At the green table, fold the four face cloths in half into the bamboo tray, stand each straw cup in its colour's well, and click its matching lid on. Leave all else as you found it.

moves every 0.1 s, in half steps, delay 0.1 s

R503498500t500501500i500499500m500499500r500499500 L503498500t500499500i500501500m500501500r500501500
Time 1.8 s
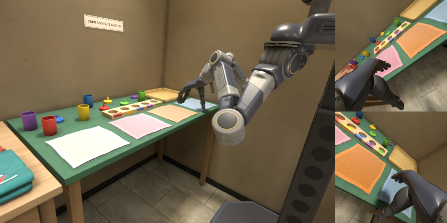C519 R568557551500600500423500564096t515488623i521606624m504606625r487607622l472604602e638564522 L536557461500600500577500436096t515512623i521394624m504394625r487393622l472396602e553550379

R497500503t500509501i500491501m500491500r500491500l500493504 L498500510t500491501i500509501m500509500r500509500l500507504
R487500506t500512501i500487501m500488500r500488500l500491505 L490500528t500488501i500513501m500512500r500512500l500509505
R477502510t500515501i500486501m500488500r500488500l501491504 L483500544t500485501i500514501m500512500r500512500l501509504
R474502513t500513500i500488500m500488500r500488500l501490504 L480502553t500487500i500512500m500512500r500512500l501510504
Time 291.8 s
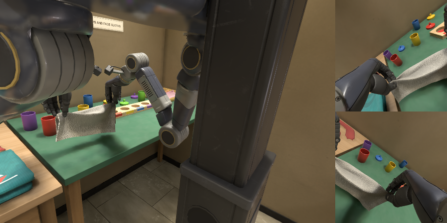C519 R444558446487599505425487564004t515535625i522554626m504555626r488547622l472549610e514572410 L411558408492599512576514436003t515464625i521446626m504445626r487452622l472450610e401543322

hold
hold
hold
hold
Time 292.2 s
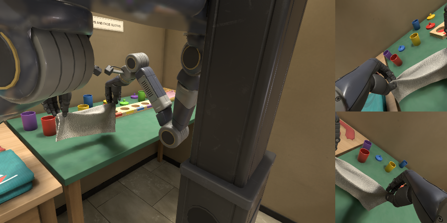C519 R444558446487599505425487564004t515535625i522554626m504555626r488547622l472549610e514572410 L411558408492599512576514436003t515464625i521446626m504445626r487452622l472450610e401543322

hold
hold
hold
hold
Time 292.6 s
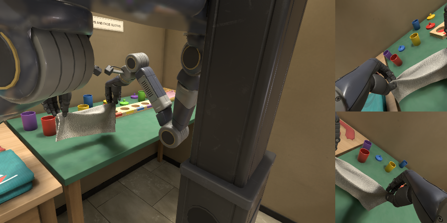C519 R444558446487599505425487564004t515535625i522554626m504555626r488547622l472549610e514572410 L411558408492599512576514436003t515464625i521446626m504445626r487452622l472450610e401543322

hold
R504494507 L504498507
R506490519501500502500 L505496517501500502500
R507488526 L507494526
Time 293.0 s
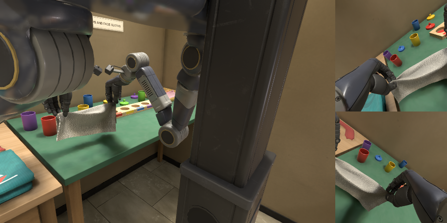C519 R445557448487599506425486564004t515535625i522554626m504555626r488547622l472549610e514572411 L412557410492599512576514436003t515464625i521446626m504445626r487452622l472450610e401543324

R508486530501498502500 L509492529501500502500
R508484533501498502500e497490527 L509492532m500501500
R509482535 L509492535501498502500
R510480536501500502500 L510492536503498503500e501484534
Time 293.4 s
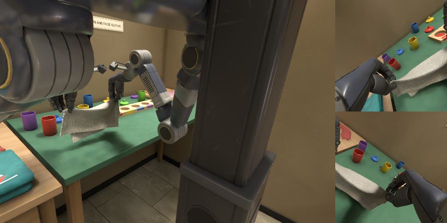C519 R446554456486599506424485563004t515535625i522554626m504555625r488547622l472549610e512570416 L413556417491599513576515437003t515464625i521446626m504446626r487452622l472450610e402541332

R509480535503500503500 L511492533e502484533
R509482532 L509492532e505488530
R508484530 L509492529503500500500e505488527
R507486526501500502500 L508494525
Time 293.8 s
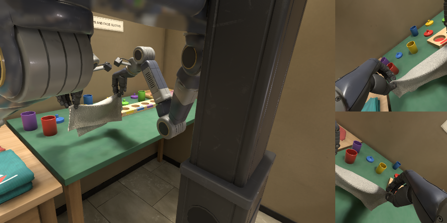C519 R448550464485599507424484563004t515535625i522554626m504555625r488547622l472549610e511568421 L415554425490598514576517438003t515464625i521446626m504446626r487452622l472450610e403537338

R506490519 L506496519501500502500
R504494510 L504496510
hold
hold
